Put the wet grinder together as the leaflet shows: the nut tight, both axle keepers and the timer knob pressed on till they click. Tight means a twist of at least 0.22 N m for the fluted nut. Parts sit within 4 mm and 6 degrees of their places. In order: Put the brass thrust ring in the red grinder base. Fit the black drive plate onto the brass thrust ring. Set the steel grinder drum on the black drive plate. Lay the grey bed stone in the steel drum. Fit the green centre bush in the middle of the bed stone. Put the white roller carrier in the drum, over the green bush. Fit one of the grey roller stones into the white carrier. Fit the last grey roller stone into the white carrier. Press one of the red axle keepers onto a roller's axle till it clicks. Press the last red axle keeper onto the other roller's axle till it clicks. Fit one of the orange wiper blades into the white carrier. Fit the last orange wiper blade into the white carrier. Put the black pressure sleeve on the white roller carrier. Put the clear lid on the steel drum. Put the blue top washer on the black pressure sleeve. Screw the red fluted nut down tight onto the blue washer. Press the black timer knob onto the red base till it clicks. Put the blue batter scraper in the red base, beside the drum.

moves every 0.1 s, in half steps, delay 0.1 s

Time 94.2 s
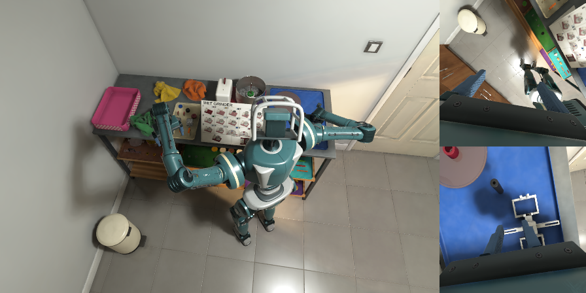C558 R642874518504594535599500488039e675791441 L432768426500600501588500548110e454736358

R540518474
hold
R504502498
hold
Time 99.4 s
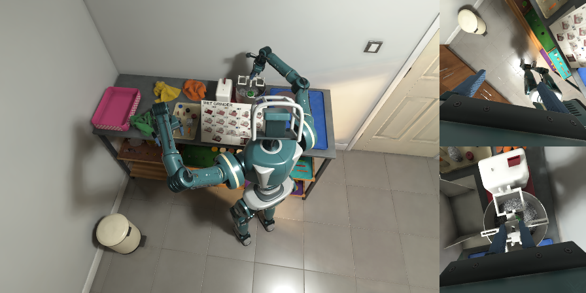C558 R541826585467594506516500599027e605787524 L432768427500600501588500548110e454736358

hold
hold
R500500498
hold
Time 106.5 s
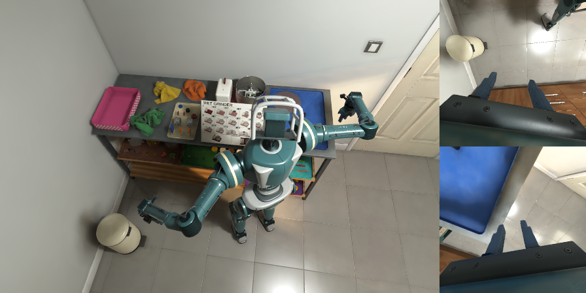C558 R690860514500600500586500551034e676786440 L396865363500600500588500452067e454776332

B503508434
B503509427
B503510422
R500500500 B503510420
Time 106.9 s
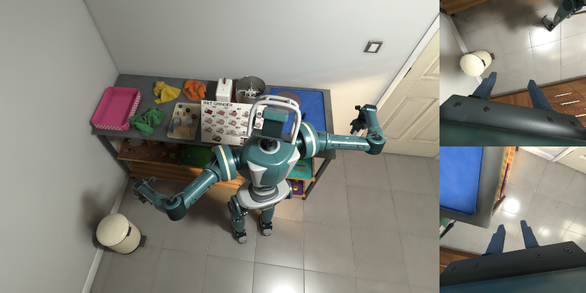C558 R704860484500600500594500533034e676786413 L387865394500600500577500436067e436776354

B503509423
B503509427
B503508433
B503507442
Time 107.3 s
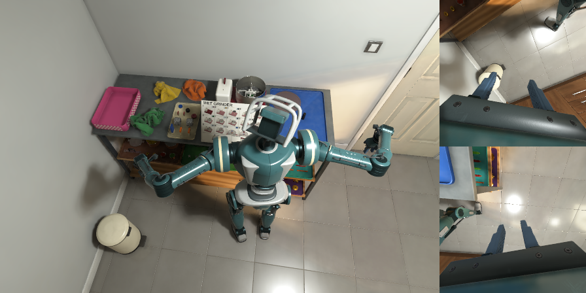C558 R713860449500600501599500512034e671786386 L384865430500600500561500421067e423776379

B502506452
B501504465
B501502479
B500501491
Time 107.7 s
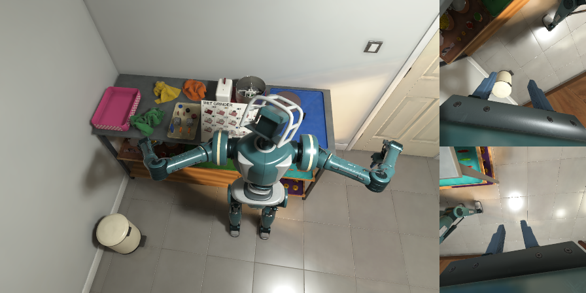C558 R714860428500600501600500499034e666786373 L386865451500600500551500414067e419776393

B500502490
B499503480
B498504464
B498506452
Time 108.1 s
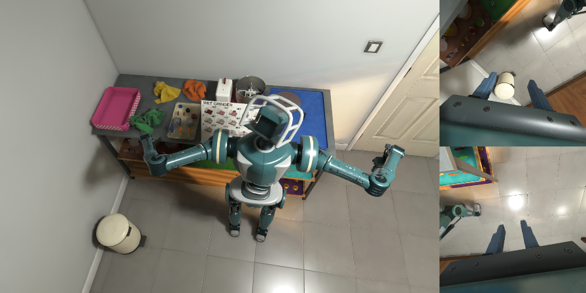C558 R714860423500600501600500496034e664786370 L386865456500600500548500412067e418776397

B498507441
B497509432
B497509426
B497510421
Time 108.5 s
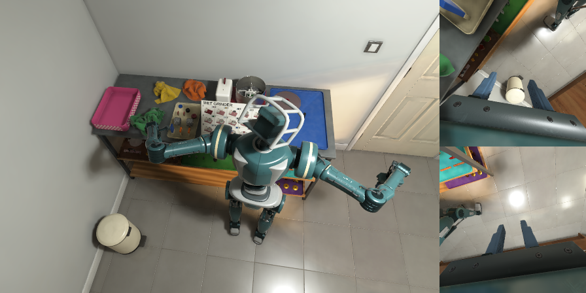C558 R710860389500600500597500477034e648786344 L395865484500600500530500405067e414776423

B497510420
B497509423
B497509427
B497508435
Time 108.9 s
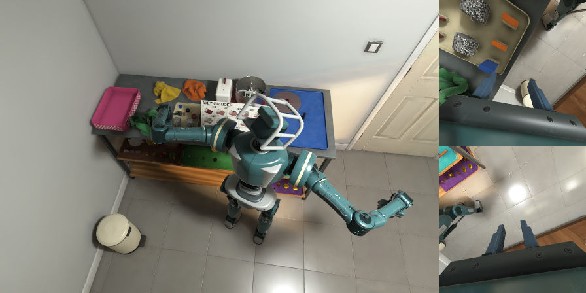C558 R697860351500600501590500456034e627786321 L411865515500600500508500400067e416776450

B497507443
B498506453
B499504466
B499502480
